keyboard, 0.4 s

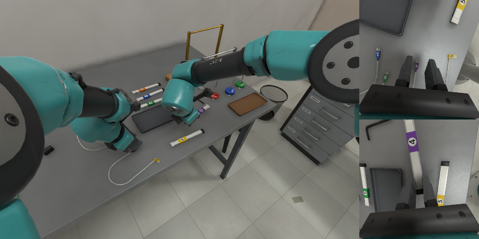R 57 508 485, 24 87 43, 68 16 -71, 17. L -132 522 376, 37 87 33, 67 0 -75, 28. Camera 575, 4 73 68, 100 -5 0

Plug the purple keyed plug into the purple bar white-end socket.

R> a3 r4 s8 i2 q6 j5 x17 L> d1 f5 w1
